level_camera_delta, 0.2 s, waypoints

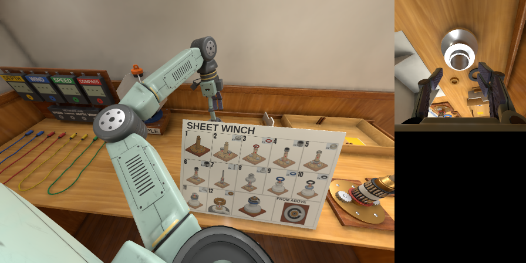R 83 332 501, 25 96 -8, 35 -1 94, 75. Base. Camera 1339, 0 67 74, 100 0 0

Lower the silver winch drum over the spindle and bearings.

R500504499499500500500 B500500500
